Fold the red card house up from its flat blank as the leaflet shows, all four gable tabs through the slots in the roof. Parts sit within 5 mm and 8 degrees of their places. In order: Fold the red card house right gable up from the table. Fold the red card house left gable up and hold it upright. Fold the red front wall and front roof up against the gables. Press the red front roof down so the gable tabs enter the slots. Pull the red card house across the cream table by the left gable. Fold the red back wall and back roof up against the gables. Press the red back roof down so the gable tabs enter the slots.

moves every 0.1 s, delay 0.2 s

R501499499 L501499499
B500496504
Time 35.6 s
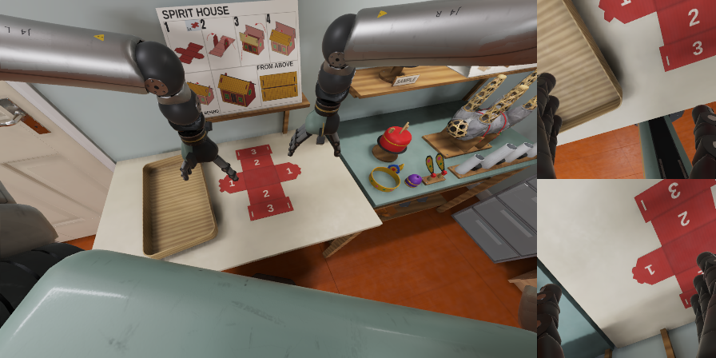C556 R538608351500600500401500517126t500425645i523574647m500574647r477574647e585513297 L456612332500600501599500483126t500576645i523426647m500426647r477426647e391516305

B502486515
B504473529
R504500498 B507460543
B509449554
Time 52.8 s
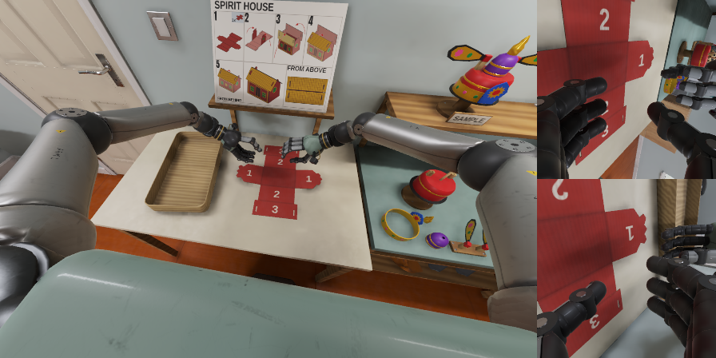C556 R526642372426566511435425510039t500471645i523528646m500528647r477528647e605563296 L485642381578561488560421491039t500530645i523473646m500473646r477473647e401562320

R546502486498499487500 L484500499502499516500
R542503487498499487500 L484501499502499516500
R536504489498499488500 L485501499502500515500
R528508492498499488500 L486505499502500514500
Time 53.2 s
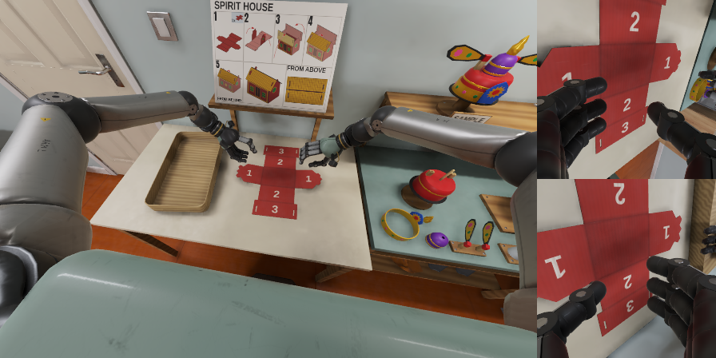C556 R545643367439578508422438510039t500471645i523528646m500528647r477528647e611554292 L478643381563577492577437490039t500530645i523473646m500473646r477473647e401554321

R521512495499500489500 L486510500501500512500
R516520497499500490500 L486518500501500511500
R514526498499500490500 L486525501501500510500
R511529498499500490500e484505513 L487529501501501509500
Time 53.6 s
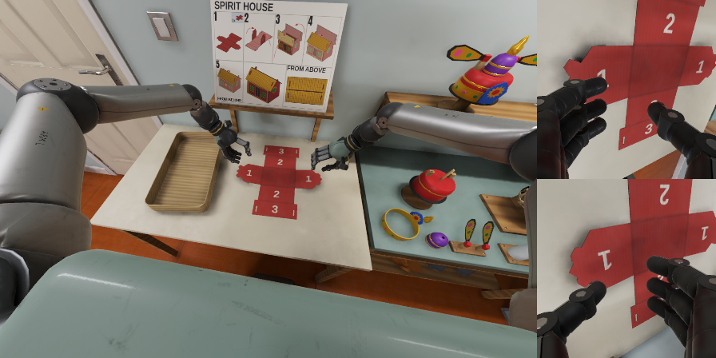C556 R556649365452587506413451511039t500471645i523528646m500528647r477528647e611552293 L471648382548588494587452489039t500530645i523473646m500473646r477473647e405551323

R510528497499500491500 L488528501501500508500
R507521498499500493500 L491521499501500506500
R505515498499500496500 L494514499501500505500
R503506499500500498500 L498507499
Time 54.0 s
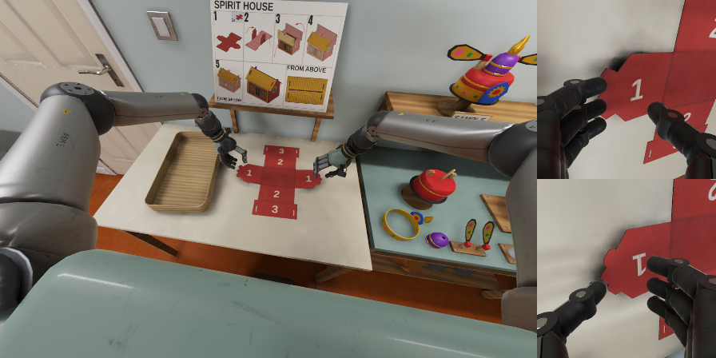C556 R560661364463593504408463512039t500471645i523528646m500528647r477528647e605554297 L466659383537593495592462488039t500530645i523473646m500473646r477473647e409554324

hold
hold
hold
R499505504501506500500 L500504499
R499510508501511500500 L502510499
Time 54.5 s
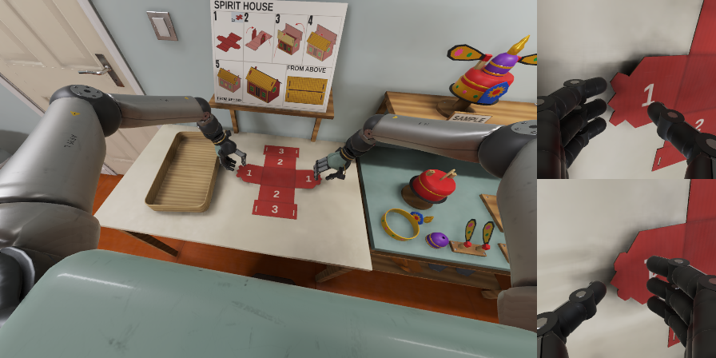C556 R561663364465594504407465512039t500471645i523528646m500528647r477528647e605555297 L465662383535594495593465487039t500530645i523473646m500473646r477473647e411555325

R499514510500514501500 L503514499
R497512512500514501500 L505513500
R496508507500509500500 L505509499
R495502503 L505502498
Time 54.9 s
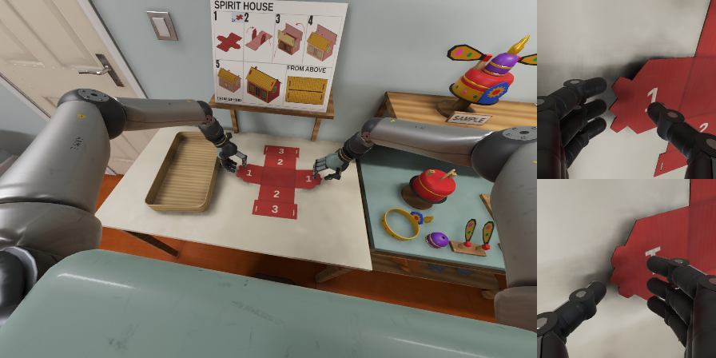C556 R561668368465593510410464526039t500471645i523528646m500528647r477528647e603561298 L466666383535594495593465487039t500530645i523473646m500473646r477473647e413559326

R495499500 L505498498
R495499499 L506498498
R496499499 L506499498
R497497499500500501500 L504498498500500499500
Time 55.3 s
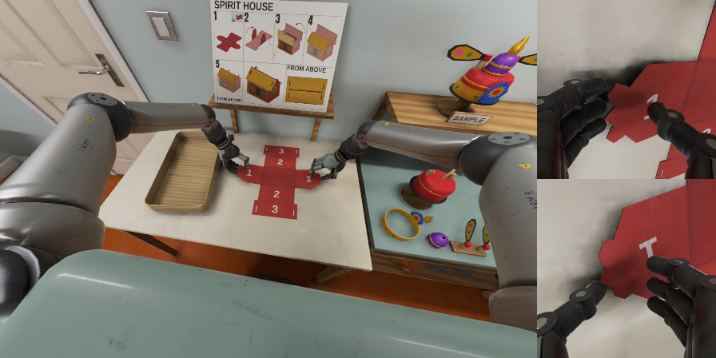C556 R559669370466593512412464531039t500471645i523528646m500528647r477528647e602562298 L469668383535594495593465488039t500530645i523473646m500473646r477473647e414559326

R497492499501500502500 L503493498500500498500
R498488499502500503500 L502488498500500496500
R497485499502500504500 L503484498500500495500
R497484499501500505500 L503483499500500495500
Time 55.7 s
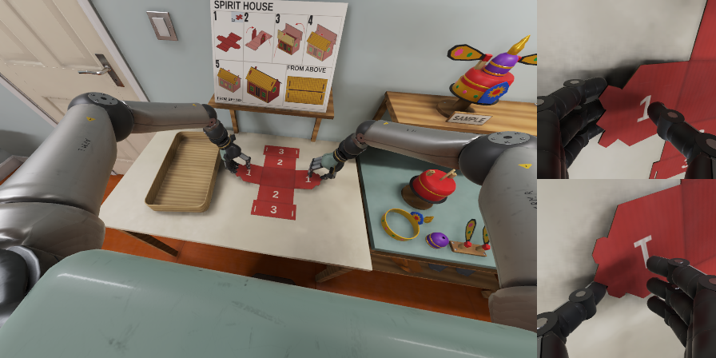C556 R557668370465593512412463531040t500470645i523528646m500528647r477528647e602561298 L470667382536593495592463488039t500530645i523473646m500473646r477472647e414559326

R495482499502500506500 L506482499499500494500
R493481499502500507500 L507482498499500494500
R491480499502500507500 L509481498499500493500
R489479500502500507500 L511480497499500492500
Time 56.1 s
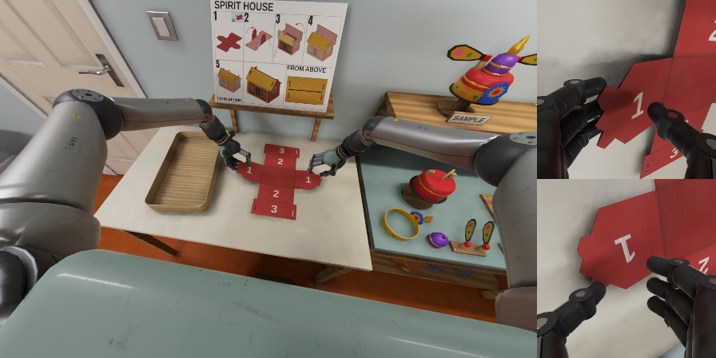C556 R555660370458589515416455529040t500470645i523528646m500528647r477528647e608559294 L472659382545589494589455488040t500530645i523473646m500473646r477473647e409556324

R487481500503499507500e504495497 L512481497499500492500
R485482500503498508500e503497498 L515481497499500492500
R483483500502496508500 L518483497499500492500
R481484500502494509500 L519485497499500491500
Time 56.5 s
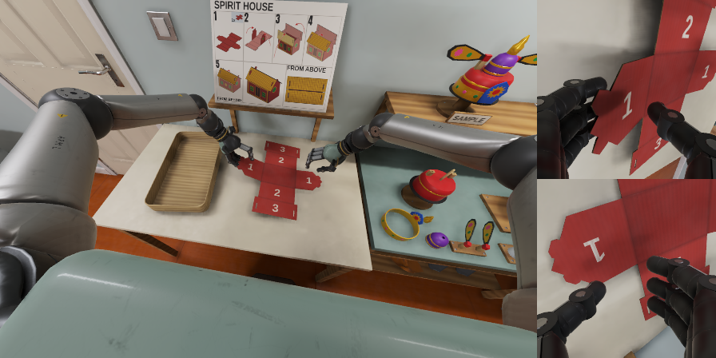C556 R550652371448584518421445527040t500470645i523528646m500528647r477528647e611557292 L478651382554584493583445489040t500530645i523473646m500473646r477473647e406556323

R479486500503493509500 L521487496499500491500
R478490500502493508500 L522489496499500492500
R478491501502493508500 L522491496499500492500
R479493501502494509500 L520493496499500491500
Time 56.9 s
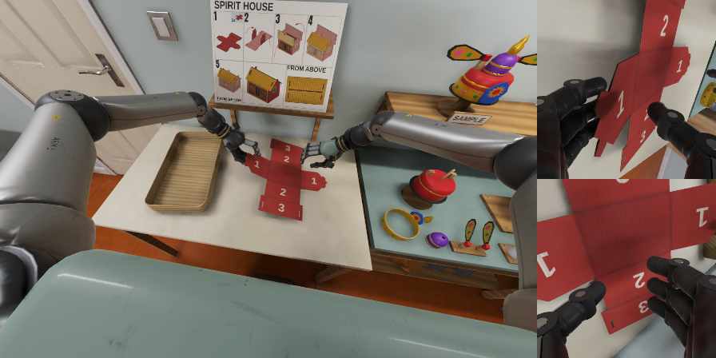C556 R541646371437576516426435518040t500470645i523528646m500528647r477528647e610558293 L486645380564576492576435490040t500530645i523473646m500473646r477472647e405557322

R482496500502495509500 L516497497498500488500
R484497500501496509500 L512498497498500486500
R488499500501497508500 L508499498499500486500
R492498500501498506500 L505499499499499489500
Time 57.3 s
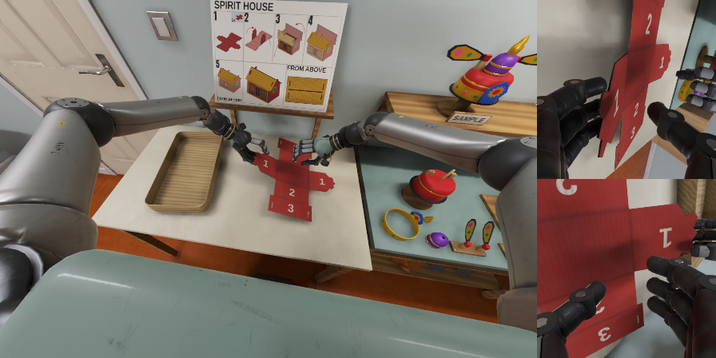C556 R532643372427567512434426510040t500470645i523528646m500528647r477528647e607563295 L494643379575565489565424491040t500530645i523473646m500473646r477472647e404563322

R496499499 L503499498499499494500
hold
R500499498
hold
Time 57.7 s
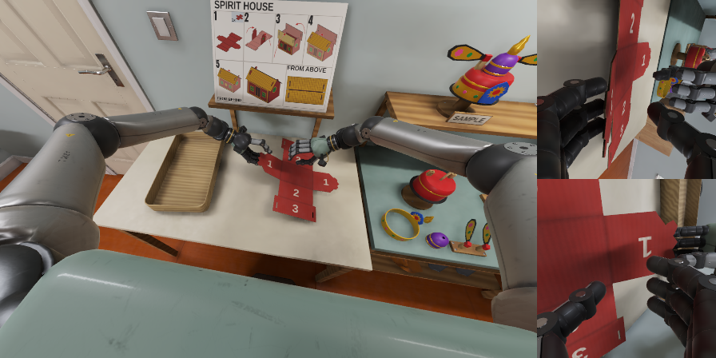C556 R529643372422562510439421508040t500470645i523528646m500528647r477528647e606565295 L497642379583555489554416493040t500530645i523473646m500473646r477472647e404567320

hold
hold
R506500498500500499500 L499505499501500503500
R514500496500500497500 L498511498501500506500
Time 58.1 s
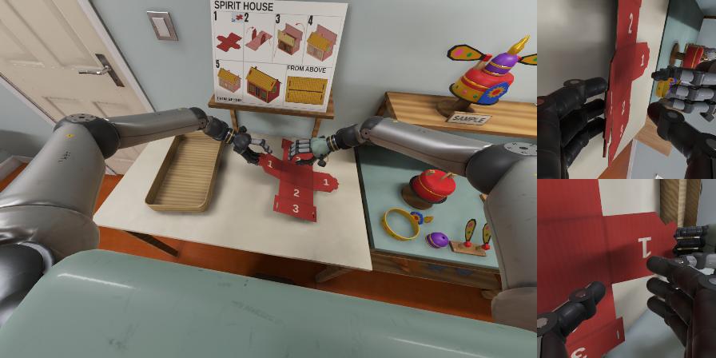C556 R529643372422562510439421508040t500470645i523528646m500528647r477528647e606565295 L497642379583555489554416493040t500530645i523473646m500473646r477472647e404567320

R525501493499500493500 L498517498501501510500
R533502492499500491500 L497521498502500513500
R539503491499500489500 L497522497502500514500
R541504490498500487500e505481498 L497521497502500514500
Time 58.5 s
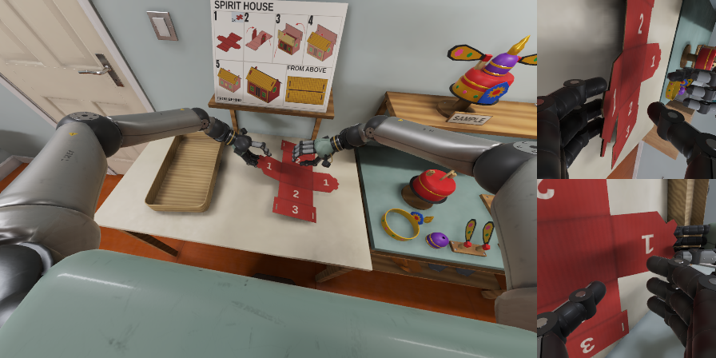C556 R537644370427567510433426509040t500470645i523528646m500528647r477528647e610561293 L496649379576564489563423491040t500530645i523473646m500473646r477472647e407566322

R541504490498500487500e504480500 L497519499502500514500
R540506490499500487500 L497519499502500513500
R534507491499499488500 L497516499502500512500
R529509492498499488500 L498515498502500512500
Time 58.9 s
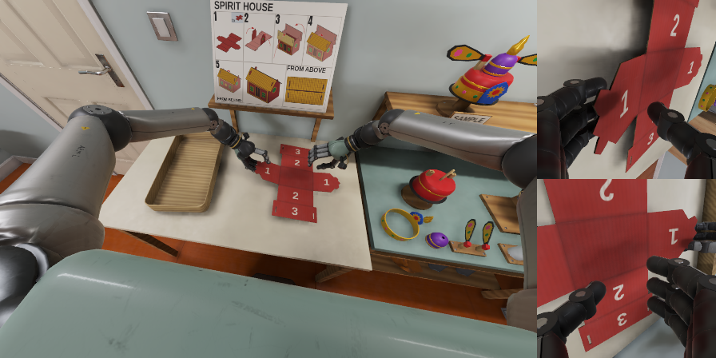C556 R554647367439579508422439511040t500470645i523528646m500528647r477528647e613553291 L494659379562578492577437490040t500530645i523473646m500473646r477472647e413564325

R526513492498500488500 L498513499501500511500
R525516492498500487500 L497513499501500510500
R525519492499500486500 L497510499501500510500
R523520493499500487500 L496506499502500510500
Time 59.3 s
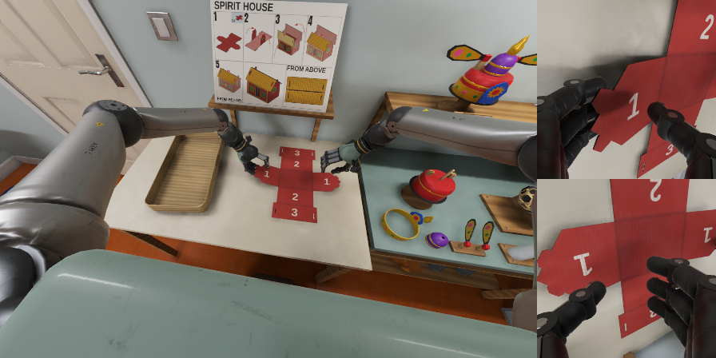C556 R568652363454589506412454511040t500470645i523528646m500528647r477528647e613550291 L493665379548587493586451488040t500530645i523473646m500473646r477472647e420563327

R521520493498500488500 L493501499502500512500
R517518494499500490500 L491498499502500512500
R512513496499500492500e492510505 L490497499501500511500
R509508497499500495500e494509504 L492497500501500509500
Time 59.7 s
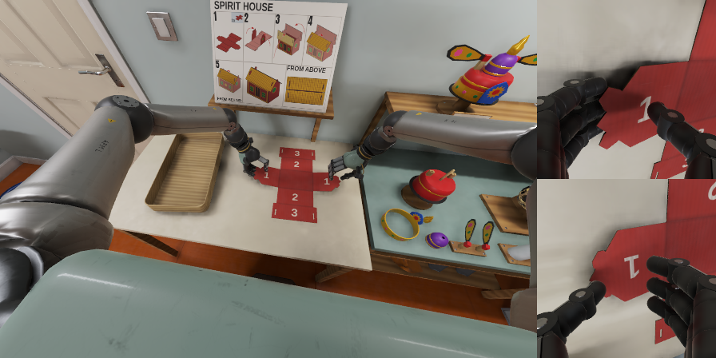C556 R578661360471596503405471512040t500470645i523528646m500528647r477528647e610551293 L490668379534594496593466487040t500530645i523473646m500473646r477472647e425560329

R503503498500500497500e495504503 L495498499
Re496501503
hold
hold
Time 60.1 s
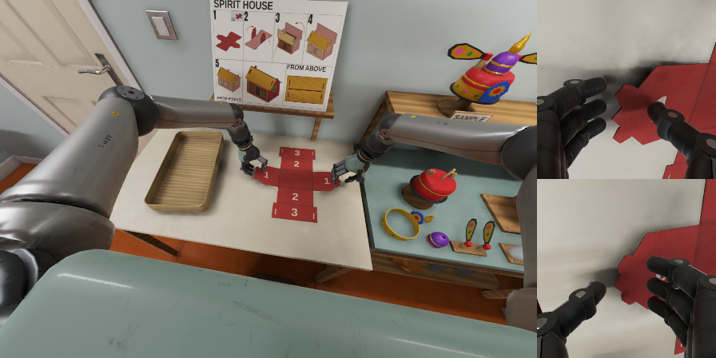C556 R581664360478597503403477512040t500470645i523528646m500528647r477528647e609553294 L487667379524597497596476487040t500530645i523473646m500473646r477472647e427558329

hold
R500499499
R500501501 L500499499500500501500
R499505504 L501500499
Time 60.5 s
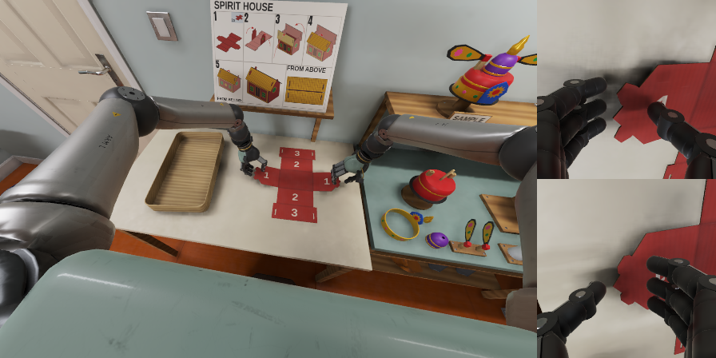C556 R581664360478597503403478512040t500470645i523528646m500528647r477528647e609553294 L487667379524597497596476487040t500530645i523473646m500473646r477472647e427558329

R498509507 L503500499500501502500
R496511510500501499500 L503501499501501502500
R496509509500501498500 L504500499501500502500
R495505504500500498500 L505500498500500502500
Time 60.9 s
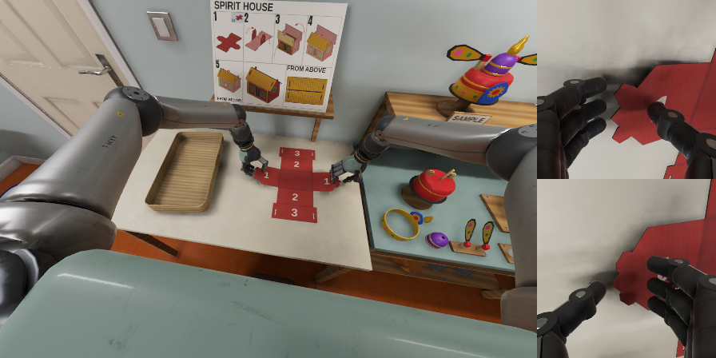C556 R580668363478598503403478513040t500470645i523528646m500528647r477528647e605556297 L488668379522598497597478486040t500530645i523473646m500473646r477472647e430558330

R494501501 L506500498500500502500
R494500499500500498500 L507500498500500502500
R493499499500500497500 L506500498501500503500
R492497499500500496500 L503498498501500504500
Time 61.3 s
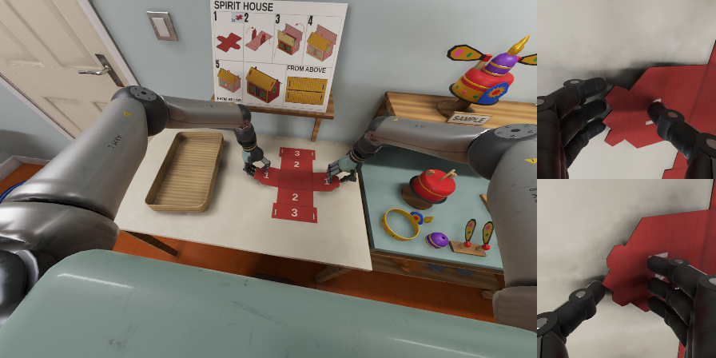C556 R578670364481598502403481513040t500470645i523528646m500528647r477528647e602558299 L490668379519598497597481486040t500530645i523473646m500473646r477472647e434558330

R491494499500500494500 L501494499501500506500
R490490500499500491500 L500490499501500509500
R489488500498500489500e477499511 L500488499501500510500
R487487500499500490500e479498510 L500486499501500509500
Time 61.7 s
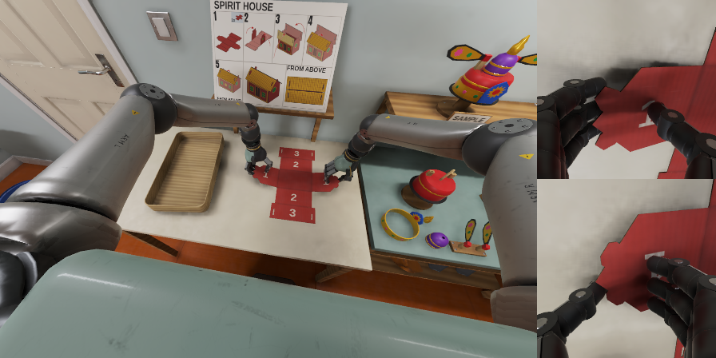C556 R575668365489599502401489513040t500470645i523528646m500528647r477528647e598555301 L491667378510600499599490486040t500530645i523473646m500473646r477472647e439556331

R484486500499500492500 L499486499501500508500
R481485501499500493500 L499485499502500508500
R482486501499500494500 L499487499501500506500
R485489500499500495500 L499490498500500504500
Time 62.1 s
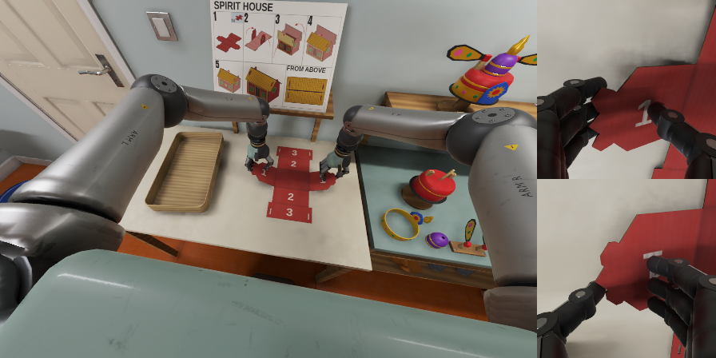C556 R569663366502600500401502513040t500470645i523528646m500528647r477528647e590553305 L491661379498600501599503486040t500530645i523473646m500473646r477472647e446552331

R492493499t500501500 L499494499500500503500
R496497499500500499500 L500496499
hold
hold
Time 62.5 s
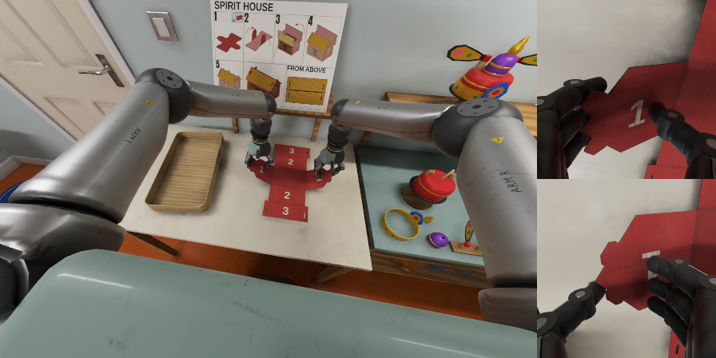C556 R565660366507600499401507513040t500470645i523528646m500528647r477528647e585551306 L491658379493600501599507486040t500530645i523473646m500473646r477472647e449550330

hold
hold
Rt500502500
L499500499
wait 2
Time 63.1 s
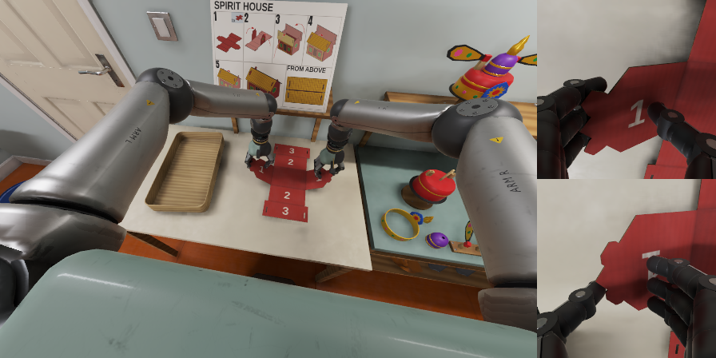C556 R565660366507600499401507513040t500470645i523528646m500528647r477528647e585551306 L491658378493600501599507486040t500530645i523473646m500473646r477472647e449550330

hold
R496497499 L501498498
R493494500 L503498498
R488491500500500501500 L505498498500500499500
R485489500 L507497498
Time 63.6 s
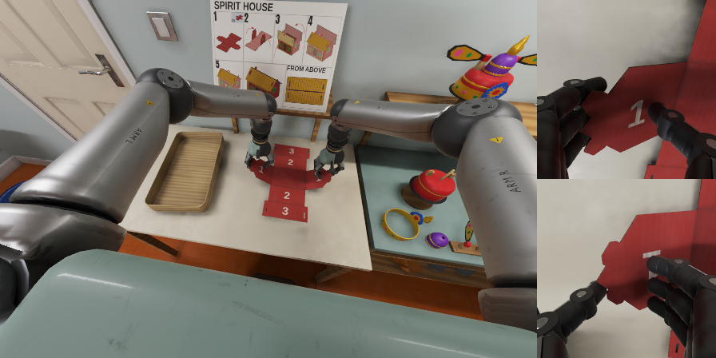C556 R564659366507600499401507513039t500471645i523528646m500528647r477528647e584551307 L491658378493600501599507486040t500530645i523473646m500473646r477472647e449550330

R483489500500500501500 L507496498500500499500
R483490501501500502500t500500501 L506495498500500498500
R482490501501500503500 L505493498500500497500
R482490501500500503500 L505492498500500496500
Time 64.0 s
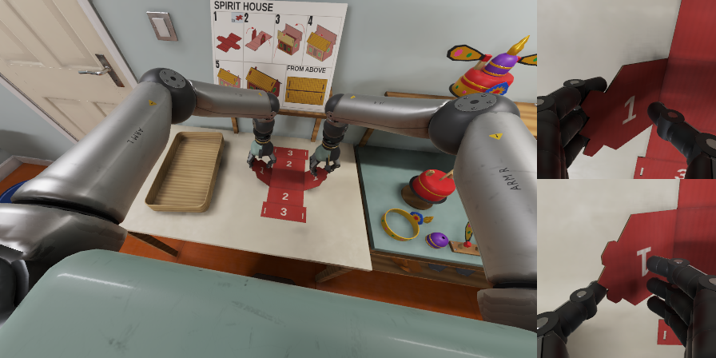C556 R558655367505600499401505513039t500471645i523528646m500528647r477528647e582549307 L494657378494600501599506486040t500530645i523473646m500473646r477472647e450550330

R484492500500500503500 L504492498500500497500
R488494500t500501499 L502493498500500498500
R494496500500500502500
R498498499500500501500
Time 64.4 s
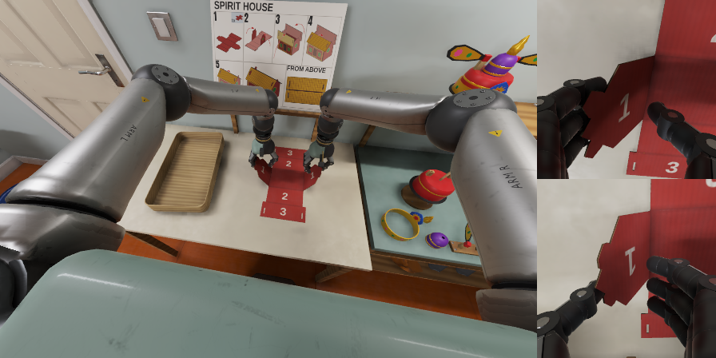C556 R550652368501600500401501513040t500470646i523528646m500528647r477528647e581548308 L496655378499600501599501486040t500530645i523473646m500472646r477472647e448548331

hold
hold
R497498499501501503500 L503498498499500498500
R494496499501501506500 L506498498499501497500
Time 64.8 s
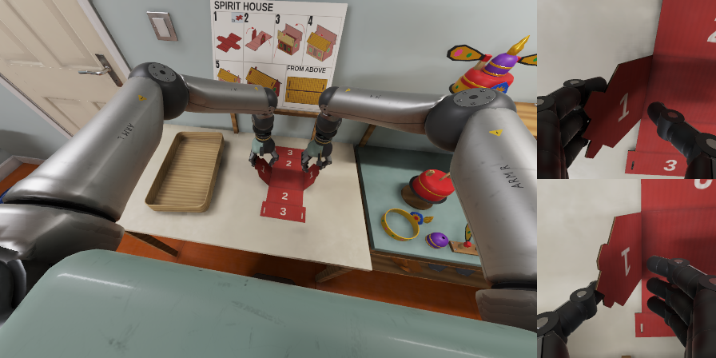C556 R549651368500600500401500513039t500471645i523528646m500528647r477528647e580548308 L496654378500600501599500486040t500530645i523473646m500472646r477472647e447548331

R491495498501501509500t500500499 L508497498500502496500
R489495498502501512500 L511497498500502494500
R490495499502501513500 L511496498499501492500
R491495499502501515500e521505492 L510496497498500490500
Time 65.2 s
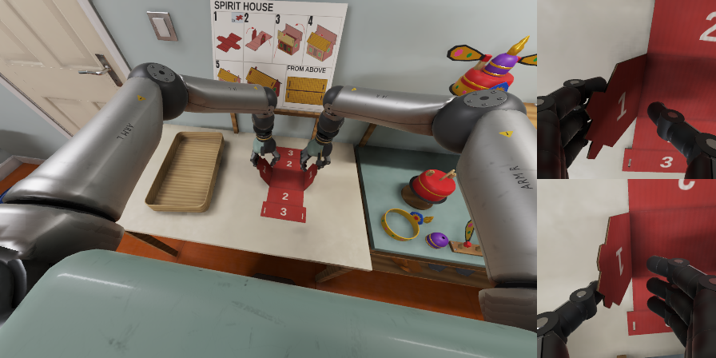C556 R546650368490599501402490514039t500471645i523528646m500528647r477528647e587549306 L499653377505600500599496484040t500530645i523473646m500472646r477472647e446548331

R492496500502500517500 L509495498498500488500
R493495500503500518500 L508495498498500487500
R495497499503500518500t500500501 L507495497498500487500
R496497500503500519500 L506495498498500487500
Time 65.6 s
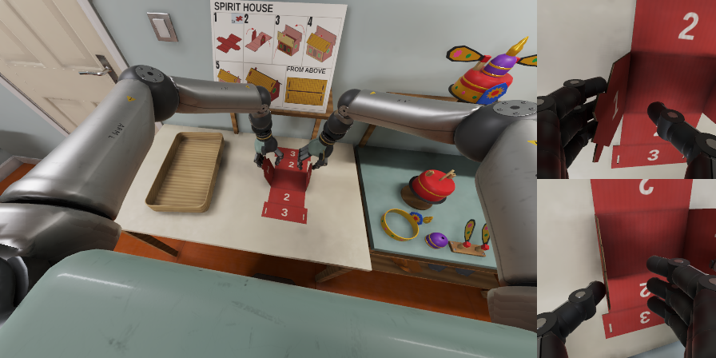C556 R542649369468595505407467515040t500471644i523528646m500528647r477528647e597553301 L504652377520598497597480484040t500530645i523473646m500472646r477472647e438550331

R496498500503500519500 L505497498498500487500
R497498500503500518500 L504498498498500487500
R497498499502500516500 L503498498499499489500
R497498499502500512500 L502498498499500492500
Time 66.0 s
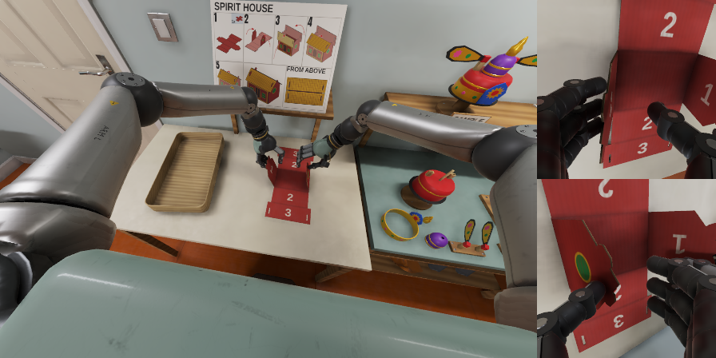C556 R539648369444582509419443513040t500470645i523528646m500528647r477528647e607560295 L507651376538592494591462485040t500530645i523473646m500472646r477472647e429554330

R498499499501500506500t500501500 L501499498499500496500
hold
R500499499500500501500
hold
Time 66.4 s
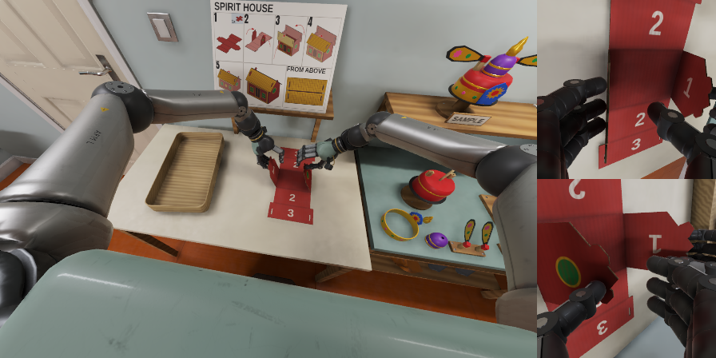C556 R538647369433573510428432511040t500470645i523528646m500528647r477528647e609564293 L508651376546588493587453486040t500530645i523473646m500472646r477472647e426556329

hold
L500501500501501501500t500498500i500501500m500501500r500502500
L500503501501501503500t500495500i500504500m500504500r500505500
L500505501501501505500
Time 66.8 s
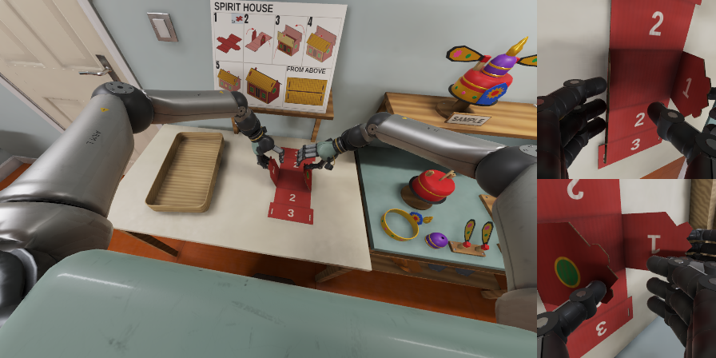C556 R538647369432573510428432511040t500471645i523528646m500528647r477528647e609564293 L508651376546588493587453486040t500530645i523473646m500472646r477472647e426556329

L500507502501502506500t500495500i500504500m500504500r500505500
L500506502501502506500t500495500i500504500m500504500r500499500
L500505502501501507500t500495500i500504500m500504500
L499504502502500508500t500495500i500504500m500504500r500498500
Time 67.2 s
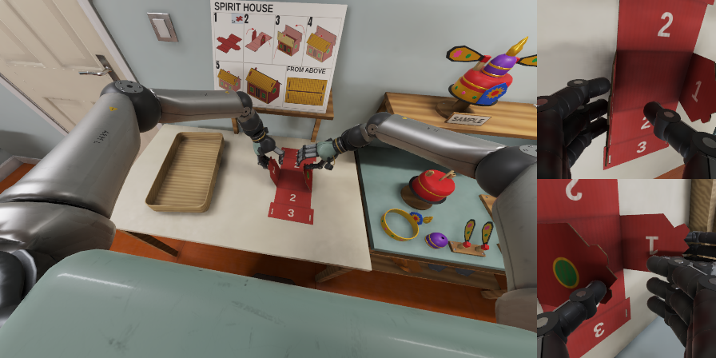C556 R538647369432573510428432511039t500471645i523528646m500528647r477528647e609564293 L508654377540592493590460483031t500525645i523477646m500476646r477476647e433555330

L500503502502500508500t500495500i500504500m500504500
L500503501501500508500t500495500i500504500m500504500
L500503501502500508500t500495500i500504500m500504500
L499502501502500508500t500495500i500504500m500504500
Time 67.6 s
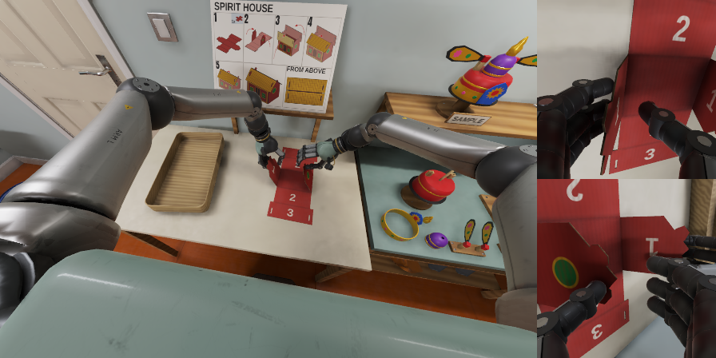C556 R538647369432573510428432511039t500471645i523528646m500528647r477528647e609564293 L508656379529596495594471482022t500520645i523481646m500480646r477475647e441554331

L499502501501500507500t500496500i500504500m500504500
L499502500501500507500t500496500i500504500m500505500
L499502500502500506500t500496500i500504500m500505500
R501498498501500501500 L499500500502500506500t500496500i500504500m500505500
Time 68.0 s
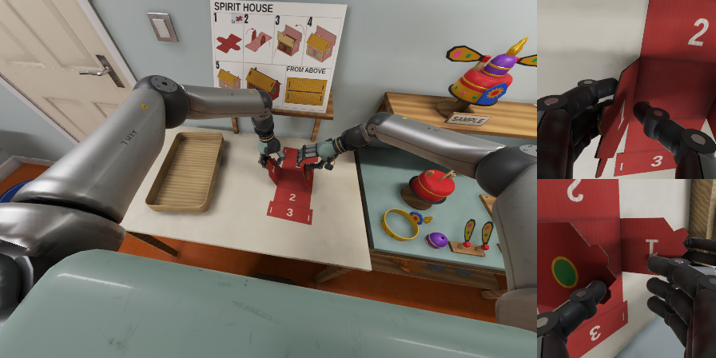C556 R538647369432573510428432511039t500471645i523528646m500528647r477528647e609564293 L507657380518598496596481481013t500515645i523485646m500484647r477475647e448554331

R504497498501500502500 L500500499501500507500t500496500i500504500m500505500
R508496497501501503500 L502500498501500507500t500496500i500505500m500505500
R510495497500501504500 L505499498502500507500t500496500i500505500m500506500
R512494497500501505500 L506499498502500508500t500496500i500505500m500506500
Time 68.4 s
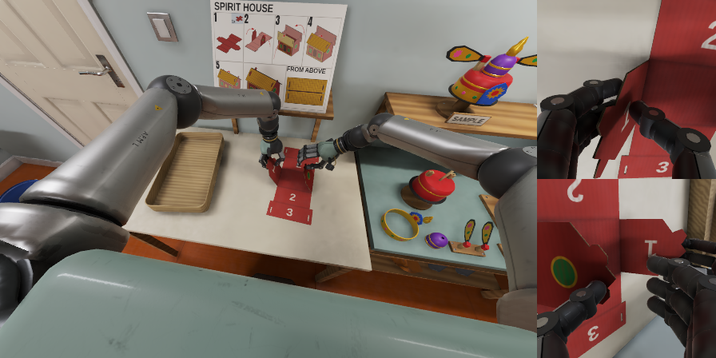C556 R540647369431572511429430511039t500471645i523528646m500528647r477528647e611565291 L507658380509600498598491481004t500511645i523489646m500489647r477475647e456554330

R511494497501501505500 L507499497502500509500t500499500i500500499m500502499r500501500
R511495496501501505500 L509499497502500511500t500489494i500505497m500506496r500507498
R508495497501501504500 L511498497502500512500t500480488i500510495m500512494r500512497
R505497498 L511499496502500512500t500474483i500515493m500517492r500515495
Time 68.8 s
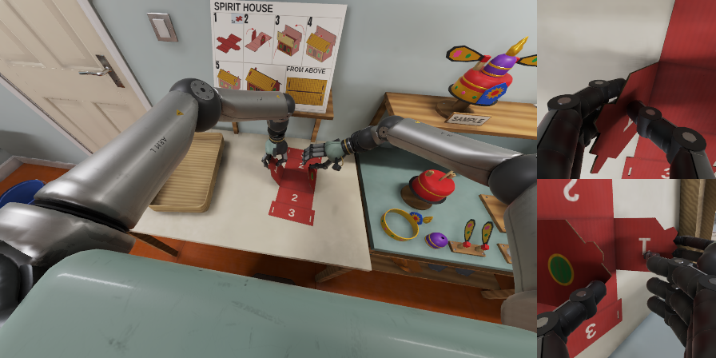C556 R545645368426567513434425512039t500471645i523528646m500528647r477528647e615566287 L510658380496600501598504481000t500509645i523492647m500491648r477475647e469555326

R501498498500500501500 L508499496502500510500t500477485
L504498497502501506500t500479487m500520490r500510497
Lt500480488
L493500498500500500500
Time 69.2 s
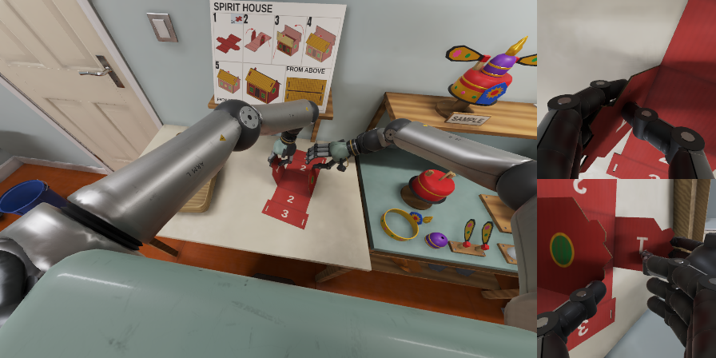C556 R546644368424564514437423511039t500471645i523528646m500528647r477528647e616566286 L514658379481598503596519481000t500504642i523495645m500490647r477482645e486562318

L491500498500499499500
L494499498
hold
hold
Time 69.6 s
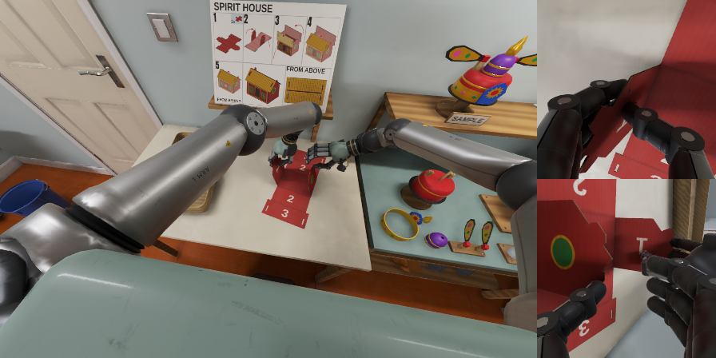C556 R547644368424564514437423512039t500471645i523528646m500528647r477528647e616566286 L513658379481598504596519482000t500504642i523495645m500491647r477483645e484560319

hold
hold
R498499500 L496499497
hold
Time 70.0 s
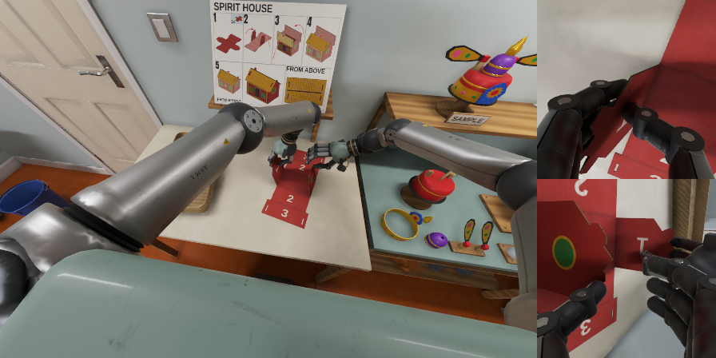C556 R547644368424564514437423512039t500471645i523528646m500528647r477528647e616566286 L513658379481598504596519482000t500504642i523495645m500491647r477483645e484560319

R498499499 L496499497
Lt500481489m500521490
L498499497
hold
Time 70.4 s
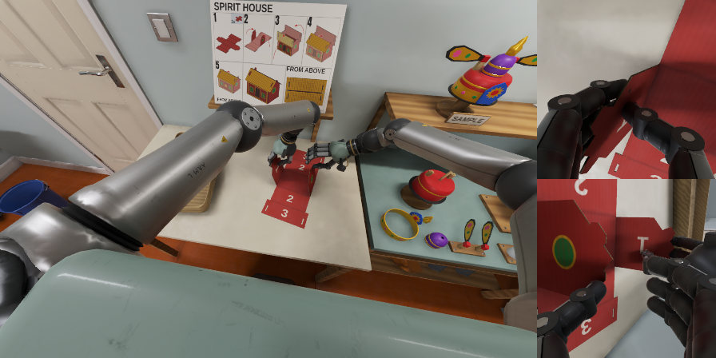C556 R546644368424564514437423512039t500471645i523528646m500528647r477528647e616566286 L513658379481598504596519482000t500504642i523495645m500491647r477483645e483560320

L498501497
L498503497e504510497
L499504496e504511496
L501505495500501500500
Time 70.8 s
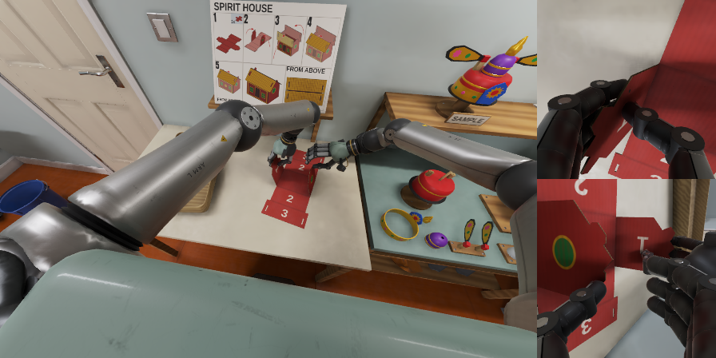C556 R546644368424564514437423512039t500471645i523528646m500528647r477528647e616567286 L513658379481598504596519482000t500504642i523495645m500491647r477484645e483560320

L503505495499502499500
L504504494499504498500
L505504493499506498500t500483490m500522489r500510496
L506504493499507497500
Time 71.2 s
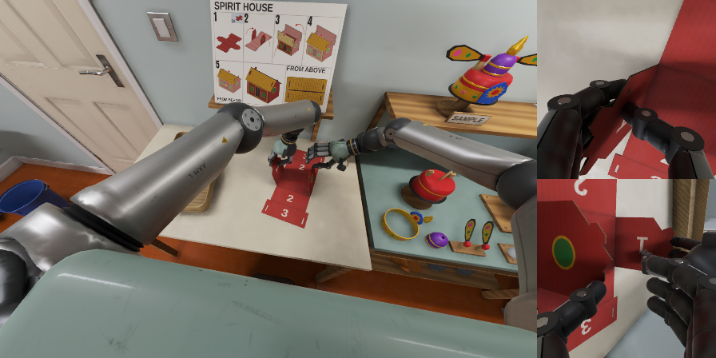C556 R546643368424564514437423512039t500471645i523528646m500528647r477528647e616566287 L514657379482598504596519480000t500503642i523494645m500490647r477484645e483560320

L507505492498507497500
L508505492498508497500t500483491i500515493m500522488r500507497
L509506492498508497500
L507506493499508497500r500504498
